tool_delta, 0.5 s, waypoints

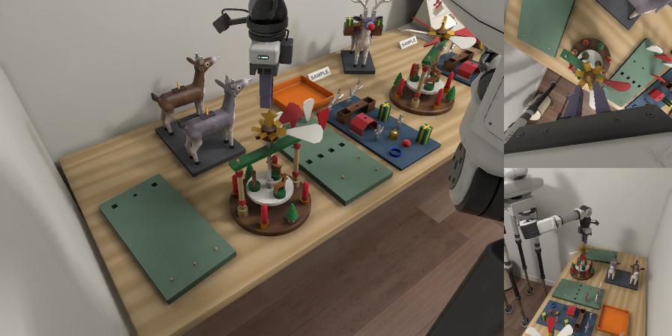R 12 381 616, -3 100 -3, 14 4 99, 20. Base. Camera 679, -3 67 74, 100 4 0

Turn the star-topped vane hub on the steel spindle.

R493503536501502502500 B500500500
